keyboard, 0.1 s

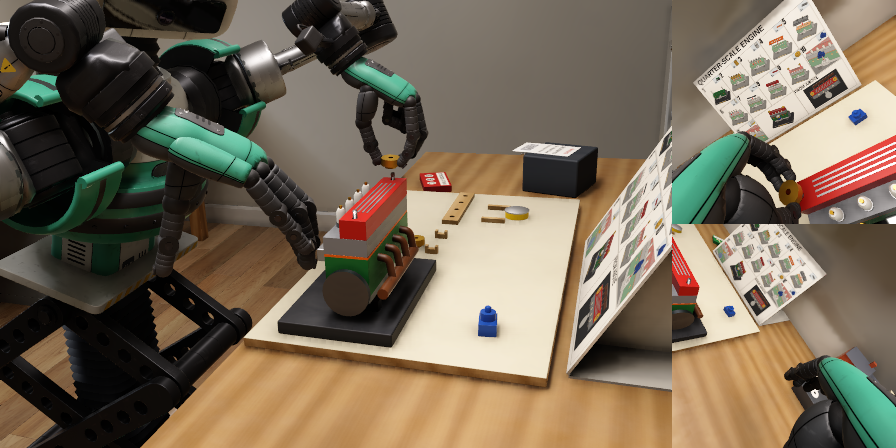R -99 230 582, 1 100 0, 99 -1 16, 96, tips 15 -12 123, 21 106 124, 4 106 125, -13 107 122, -28 104 102. L 61 260 997, -1 100 2, -98 -1 20, 18, tips 15 -30 124, 24 -64 125, 6 -61 125, -10 -42 56, -22 -42 51. Base. Camera 1256, -2 34 94, 100 6 0

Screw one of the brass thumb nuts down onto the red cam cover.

L> x15
